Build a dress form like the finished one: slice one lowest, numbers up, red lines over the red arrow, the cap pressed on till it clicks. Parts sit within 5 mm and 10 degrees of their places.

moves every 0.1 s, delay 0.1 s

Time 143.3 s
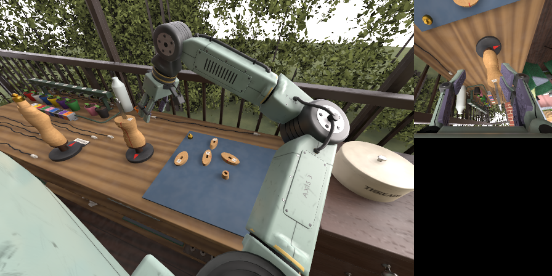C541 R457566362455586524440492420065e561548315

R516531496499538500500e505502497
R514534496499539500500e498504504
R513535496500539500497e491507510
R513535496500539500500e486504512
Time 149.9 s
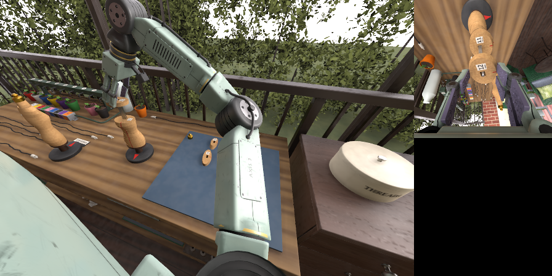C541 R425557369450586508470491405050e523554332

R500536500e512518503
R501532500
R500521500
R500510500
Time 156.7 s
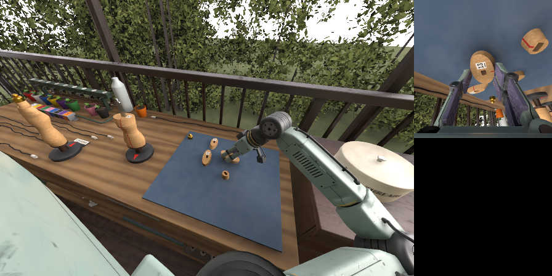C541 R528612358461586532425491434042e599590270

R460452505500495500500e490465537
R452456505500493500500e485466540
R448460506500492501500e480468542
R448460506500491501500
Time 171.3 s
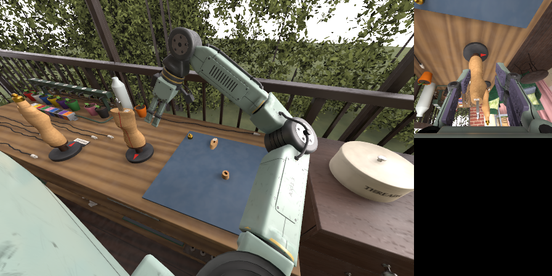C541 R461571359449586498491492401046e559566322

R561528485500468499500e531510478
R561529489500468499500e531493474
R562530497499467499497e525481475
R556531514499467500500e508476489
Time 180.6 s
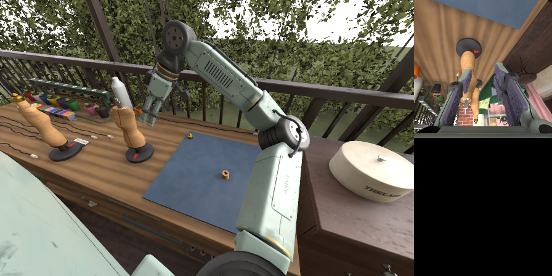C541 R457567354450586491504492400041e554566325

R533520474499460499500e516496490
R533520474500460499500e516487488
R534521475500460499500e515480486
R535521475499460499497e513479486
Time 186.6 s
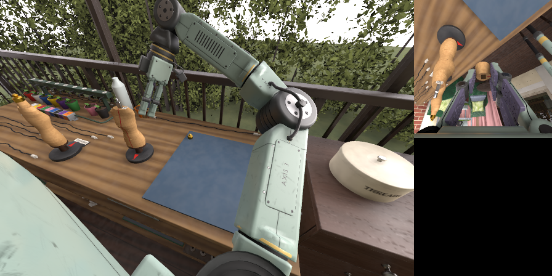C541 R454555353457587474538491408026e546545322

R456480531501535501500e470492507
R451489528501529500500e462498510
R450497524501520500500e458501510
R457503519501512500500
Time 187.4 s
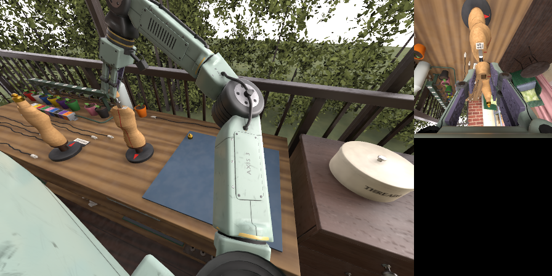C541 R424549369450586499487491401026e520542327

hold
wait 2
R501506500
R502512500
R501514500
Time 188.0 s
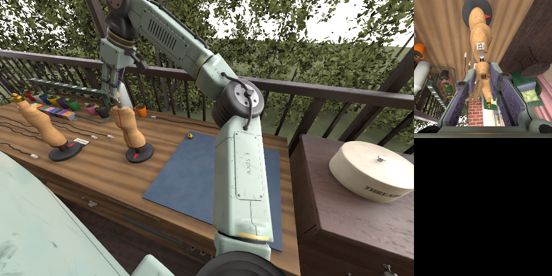C541 R424550369450586499487492401026e520543328

R500512500
R500512500
R500513500
R500513500500501500500e507504501
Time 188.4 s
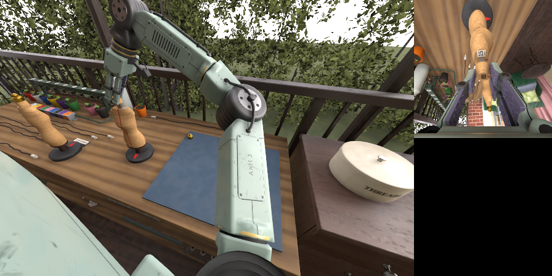C541 R424555369450586499488491401026e523546329

R500511500
R501507500
hold
hold
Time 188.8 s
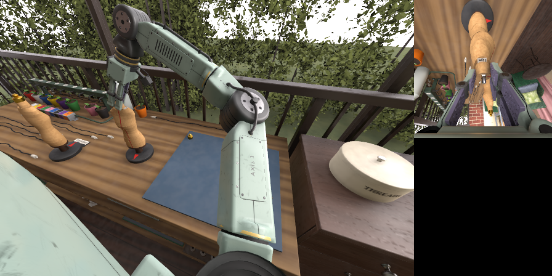C541 R424560369450586499487491401026e525548329

hold
R500500500500500500512
hold
hold
R500500500
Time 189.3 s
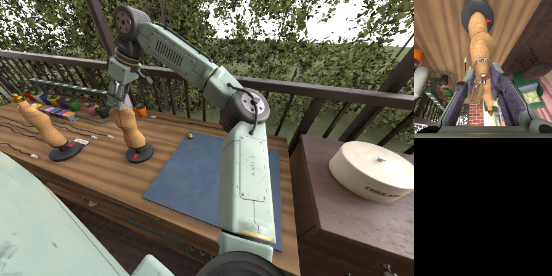C541 R425560369450586499487491401032e525548329

hold
hold
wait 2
R514498498
R530496496
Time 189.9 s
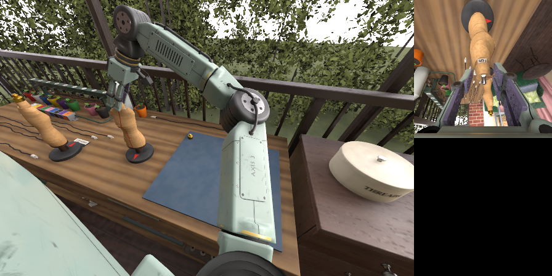C541 R427560369450586499487492401039e527548329

R547496492e541502491
R557498486e551505486
R561504478500499500500e557511482
R560512473499498500500e557517479
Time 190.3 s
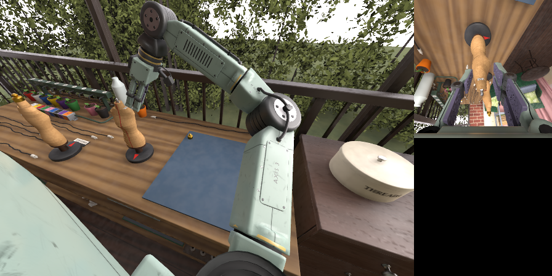C541 R446558365449586500486492401039e542550326

R559521475499498499500e555523477
R557529483499498499500e549528477
R547536502499497500500e535533484
R538541522e519531493
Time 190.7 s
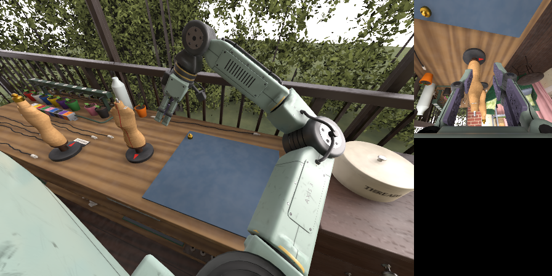C541 R470568356449586499489492401039e565559316

R524542540499498499500e502526504
R514541550499498499500e489522513
R508540556500498499500e481516517
R506539556500498499500e476514519
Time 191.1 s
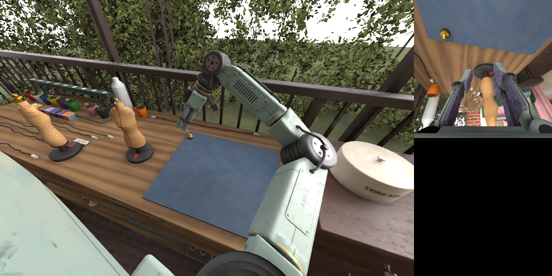C541 R480586374449586496492491401039e568572317

R505541553e476516517
R503542545501499500500e479515514
R502540530
R501531515
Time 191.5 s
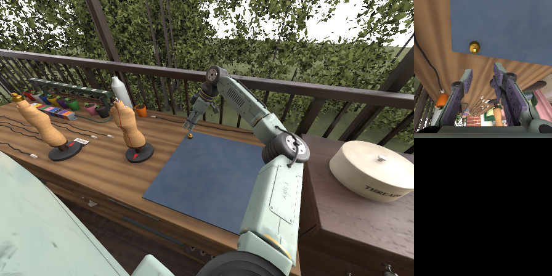C541 R482603394449586494495490401039e558577324

R499517504
hold
hold
hold
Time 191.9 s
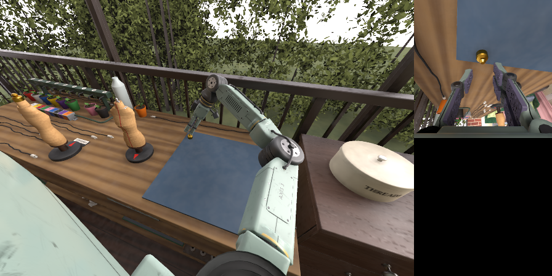C541 R481609396450586495495491401039e557582325

R500506500
R499513499
R499517499
R500516499
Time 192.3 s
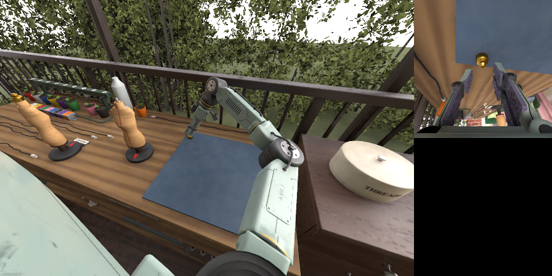C541 R481612396450586495494491401039e558583324

R500516499
R500514500e502503499
R500509500e501500500
R500502500
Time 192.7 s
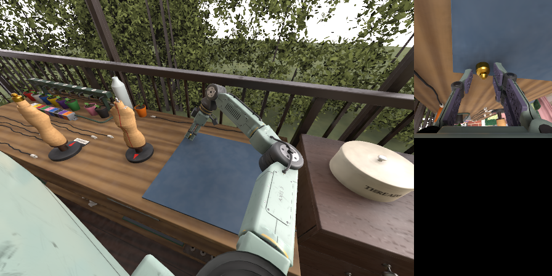C541 R481619396450586495495491401039e558587324

hold
R500500500500500500476
hold
hold
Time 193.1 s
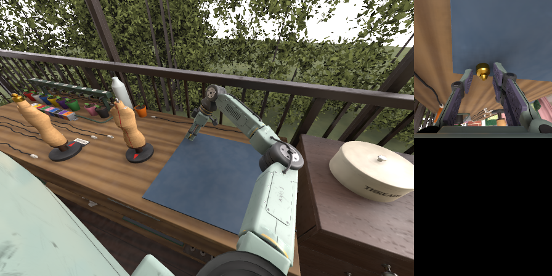C541 R481619396450586495495491401036e558587324

hold
hold
hold
hold
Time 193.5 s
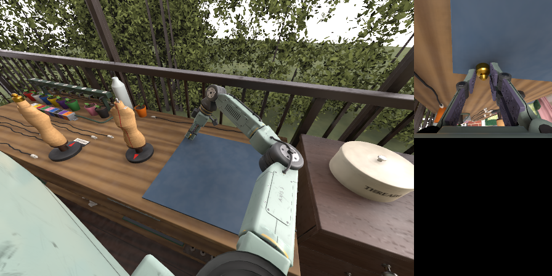C541 R481619396450586495495491401026e558587324

hold
hold
hold
R500486500
R498470499
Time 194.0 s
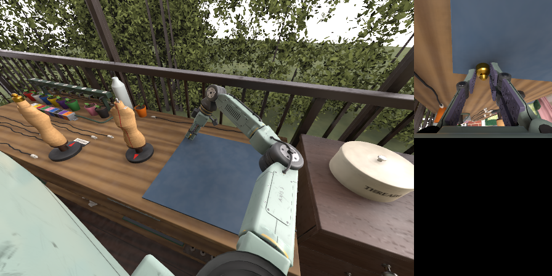C541 R481619396450586495495491401025e558587324

R494453497
R489442495500501500500e491466505
R484436493e488463504
R481436491500501500500e484463505
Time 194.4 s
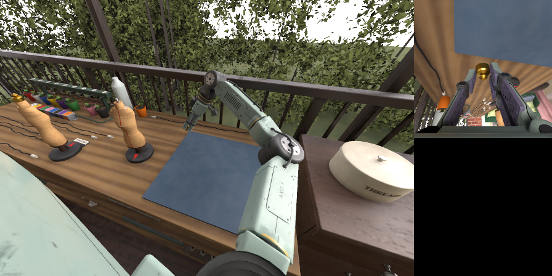C541 R479601395450586496494491401025e556578325

R478439491500502500500e481465504
R477436490e478462503
R477436489500502500500e475462502
R477440489e473463500
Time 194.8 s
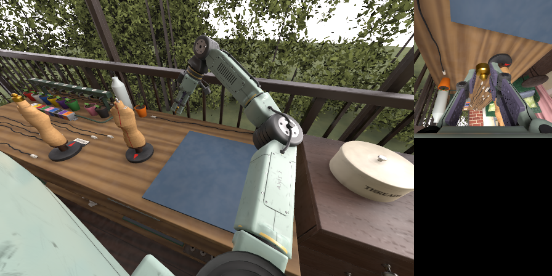C541 R469571390450586497491491401025e545557327

R468448486500501500500e469467500
R457456481500502500500e468472499
R448471477e471480500
R443483474500502501500e473487501
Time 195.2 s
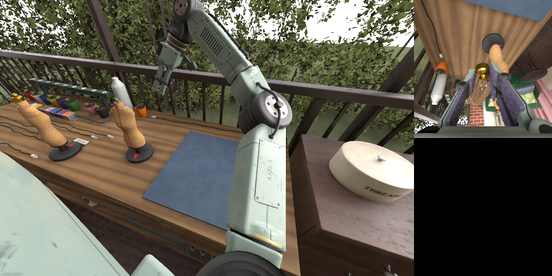C541 R454550383450587498489491401025e532545327

R441492473e473492502
R445498475e474494502
R456500480
R469501486
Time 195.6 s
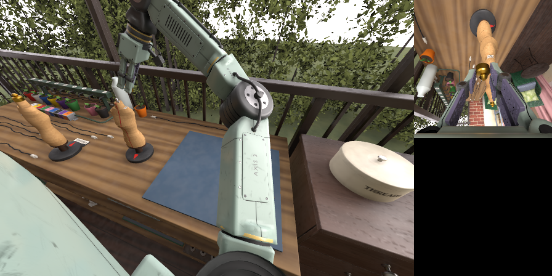C541 R433547373450586499487491401025e523543327

R484501493
hold
hold
hold
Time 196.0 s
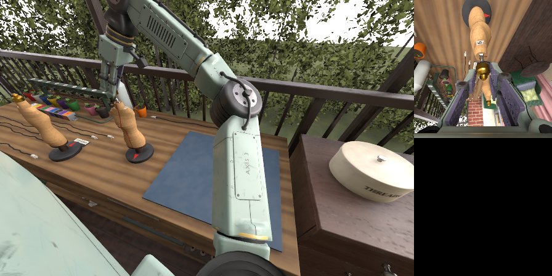C541 R424547369449586499487491401025e519542327

R500507500
R501513500
R501514500
R501511500
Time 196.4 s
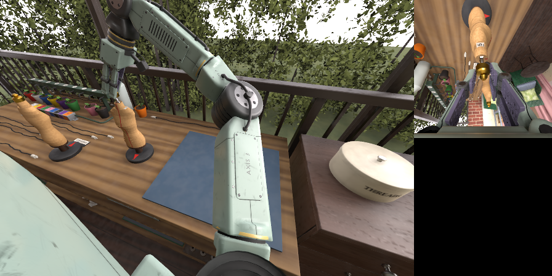C541 R424550369449586499488491401025e520544328

R500510500
R499509500
R498508500
R498509500
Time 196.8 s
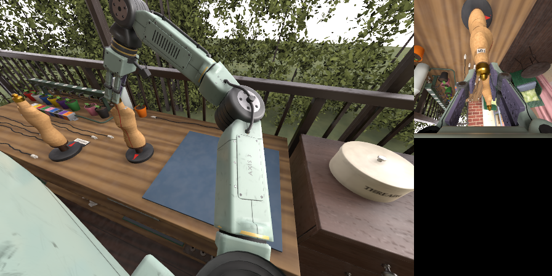C541 R424554369449586499487491401025e522547329

R498511501
R497514501e502502500
Re501502500
hold
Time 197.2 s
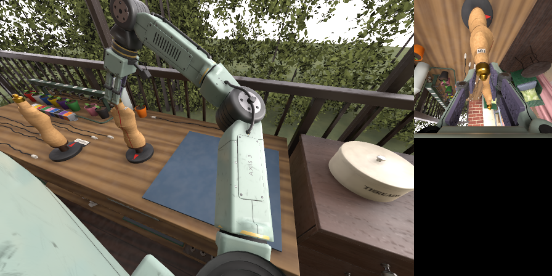C541 R424554370448586499487492401026e523547330

R497512501499500498500
hold
R497511501
R498508501
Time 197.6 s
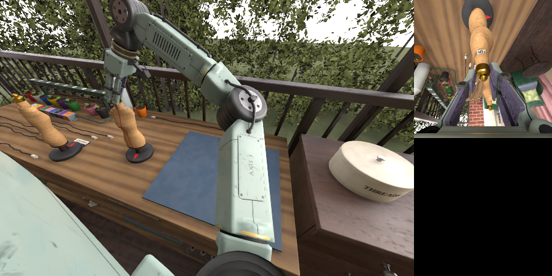C541 R424555370449586500487492401025e523547329

R499504500
R500501500
R501498500
R501497500
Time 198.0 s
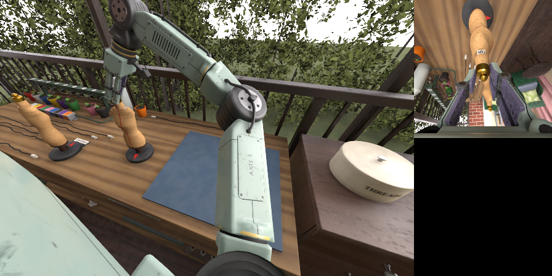C541 R424554369449586500487492401025e523546329

hold
hold
R501497500499500500513
hold
hold
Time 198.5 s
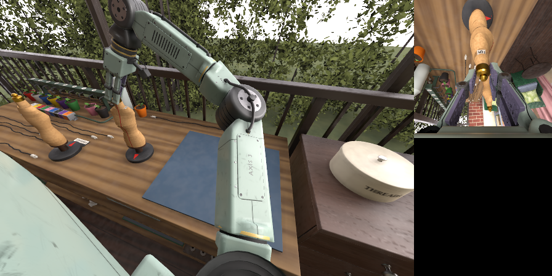C541 R424554369450586499487492401026e522546329

hold
hold
R500501499
hold
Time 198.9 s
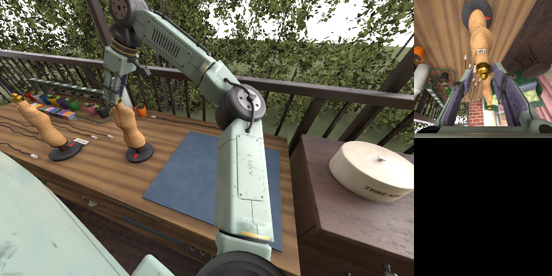C541 R424554369450586499487491401038e522546329

hold
hold
R511499499
R524496497500500500527
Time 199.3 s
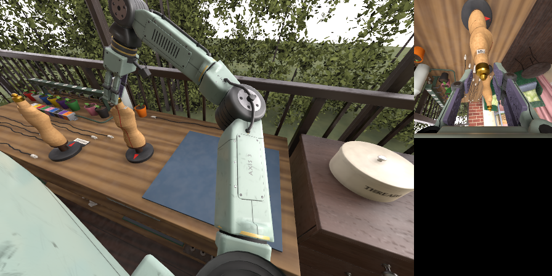C541 R426554369450586499487491401038e523546329

R540493495e534500494
R549491493500500500540e540500491
R552487493500500500540e540500488
R547485493500500500540e533499488
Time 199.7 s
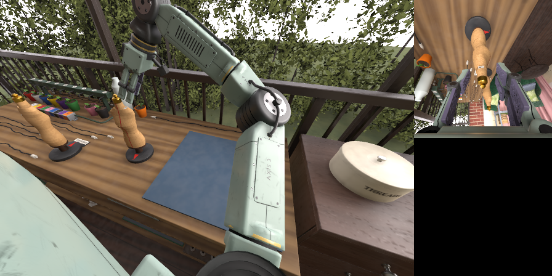C541 R442551367449586500487492401053e535546326

R537486495499499500533e523498490
R526490496
R512495498
hold
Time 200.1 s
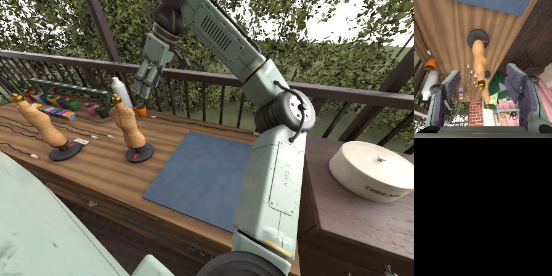C541 R456545365449586499487491401088e546546322

hold
R500500501
hold
R500500500
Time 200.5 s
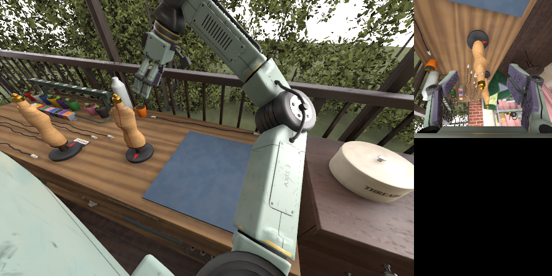C541 R457545365449586498487491401090e546546322

hold
hold
hold
hold
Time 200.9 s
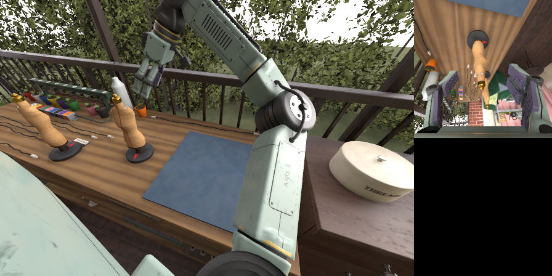C541 R457545365449586498487491401090e546546322

hold
hold
hold
hold
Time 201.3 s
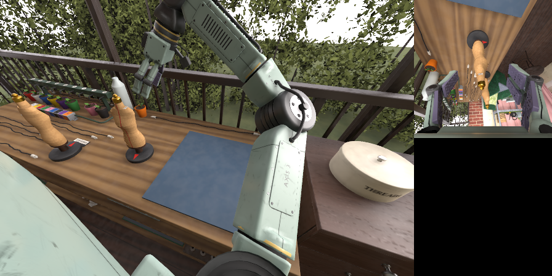C541 R457545365449586498487491401090e546546322

done
